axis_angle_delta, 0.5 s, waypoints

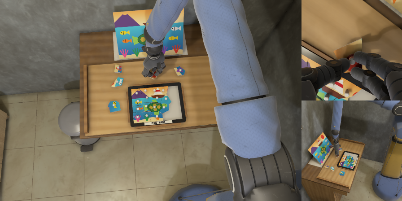R 221 -834 78, 1 1 -100, -89 -45 -1, 3, tips 0 -15 176, 15 12 178, -15 9 177. Base. Camera 322 -210 1348, -5 -35 -94, -99 14 0

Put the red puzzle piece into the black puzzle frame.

position: -3.2 3.4 0.0; rotation: 0.00 0.01 -1.00 53.3; gripper: 0.0; thumb: 0.0 0.2 -0.1; index: 0.0 -0.3 -0.1; middle: 0.0 0.0 0.0
base: 0.0 0.0 0.0
